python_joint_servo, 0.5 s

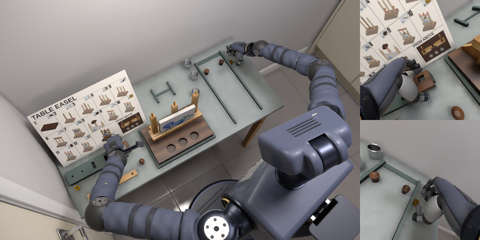R joints 40 54 -64 57 77 -23 14, 592 -478 31, 4 17 -98, 98 -21 0, 19, tips 16 23 106, 17 71 107, 6 44 74, -10 40 66, -21 39 59. L joints 77 40 -126 80 30 -17 86, 588 221 45, -3 -13 -99, -98 21 0, 64, tips 15 -7 124, 24 -86 126, 7 -86 125, -10 -40 66, -21 -39 59. Torso joints 766. Base. Camera 105 339 1405, 28 -27 -92, -67 -74 1
right.servo_j([0.693, 0.951, -1.112, 0.997, 1.341, -0.403, 0.245])
right.gripper.move(0.019)
right.move_thumb(0.016, 0.023, 0.106)
right.move_index(0.017, 0.071, 0.107)
right.move_middle(0.006, 0.044, 0.074)
right.move_ring(-0.010, 0.040, 0.066)
right.move_little(-0.021, 0.039, 0.059)
left.servo_j([1.350, 0.692, -2.200, 1.394, 0.526, -0.293, 1.504])
left.gripper.move(0.064)
left.move_thumb(0.015, -0.007, 0.124)
left.move_index(0.024, -0.086, 0.126)
left.move_middle(0.007, -0.086, 0.125)
left.move_ring(-0.010, -0.040, 0.066)
left.move_little(-0.021, -0.039, 0.059)
torso.move(0.766)
base.move(0.000, 0.000, 0.000)

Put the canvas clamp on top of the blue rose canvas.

right.servo_j([0.693, 0.951, -1.112, 0.996, 1.342, -0.403, 0.244])
right.move_index(0.016, 0.071, 0.107)
right.move_ring(-0.010, 0.040, 0.065)
right.move_little(-0.020, 0.039, 0.060)
left.servo_j([1.330, 0.683, -2.196, 1.367, 0.527, -0.273, 1.503])
left.gripper.move(0.058)
left.move_thumb(0.015, -0.012, 0.124)
left.move_index(0.024, -0.083, 0.126)
left.move_middle(0.007, -0.082, 0.125)
